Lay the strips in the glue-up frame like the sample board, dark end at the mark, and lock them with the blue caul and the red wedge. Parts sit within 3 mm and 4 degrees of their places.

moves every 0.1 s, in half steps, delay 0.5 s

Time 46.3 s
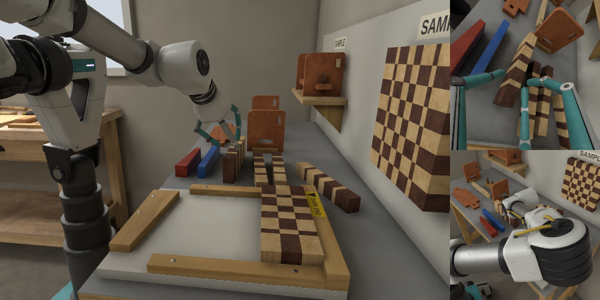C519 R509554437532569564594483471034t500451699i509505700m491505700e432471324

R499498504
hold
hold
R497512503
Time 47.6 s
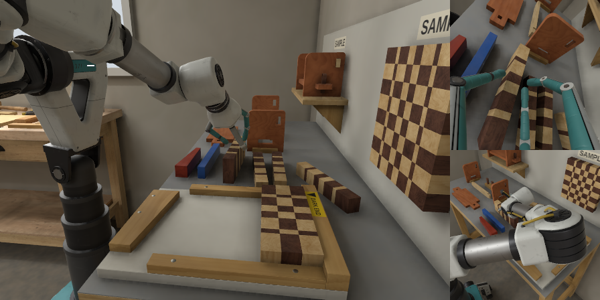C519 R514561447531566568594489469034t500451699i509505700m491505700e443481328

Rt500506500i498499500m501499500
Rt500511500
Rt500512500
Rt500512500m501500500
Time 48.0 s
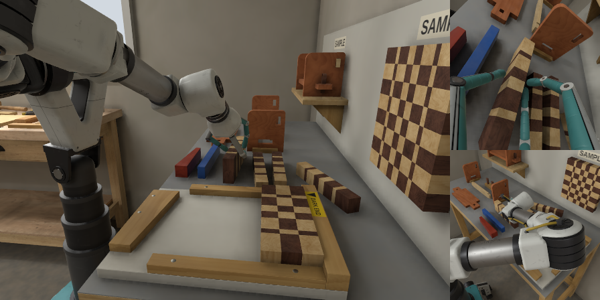C519 R514565447531566568594488468034t500451699i509505700m491505700e443484327

Rt500502499i495497498m506497498
Rt500511497i481489491m519489491
Rt500523493i470481483m530481483
Rt500528492i467480480m534480480
Rt500529492i466480480m535480480
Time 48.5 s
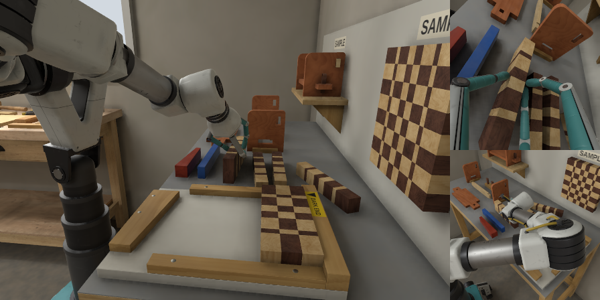C519 R514565447531566568594488468024t500462700i508504700m492504700e443484327

hold
hold
R497490503m535480479
R498480499
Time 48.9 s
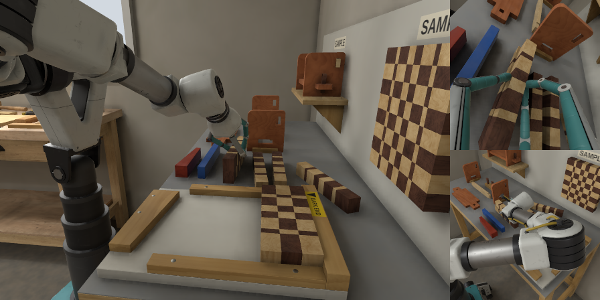C519 R514565447531566568594488468016t500465698i503503698m496502698e443484327

R499472480
R498470456498498499500e463464481
R499474425497498500500e447476467
R499482404497496500500e434504451
R496490391496494502500e428530443
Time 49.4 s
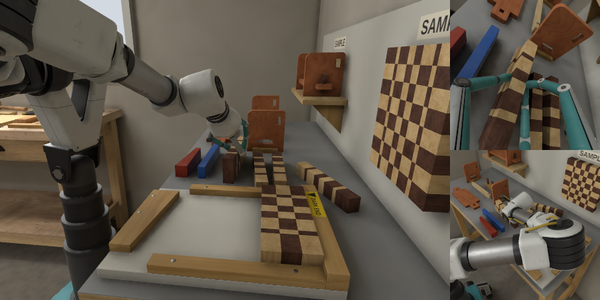C519 R514564447531566568594488468016t500465698i503503698m496502698e443483327

R496494385e428548443
R494496384497494503500e431550448
R496496383496494502500e433544455
R497494384496494502500e439534463
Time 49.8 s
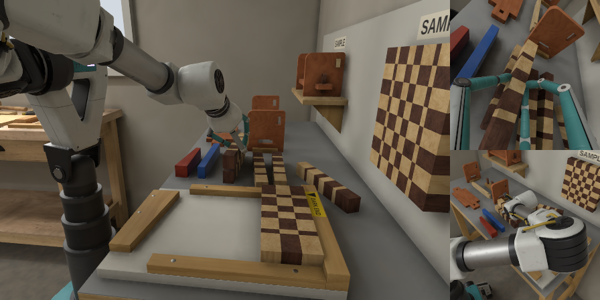C519 R514559438531566568594488469016t500465698i503503698m496502698e434478322

R497496384495494503500
R499496382495494503500
R499496382496494502500
R499496382496496502500e461516484
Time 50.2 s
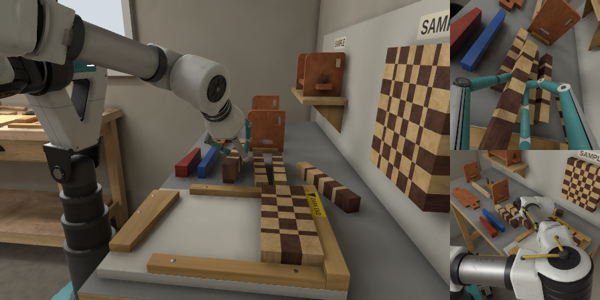C519 R513559416528567568595488472016t500465698i503503698m496502698e421486312

R499498382496496502500
R499496388496496502500
R500498397496494502500
R500498421
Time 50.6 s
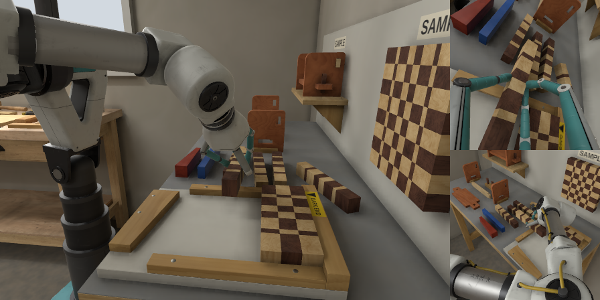C519 R513559394525570567596489476016t500465698i503503698m496502698e412491308

R498496448
R497496476
hold
R500496500
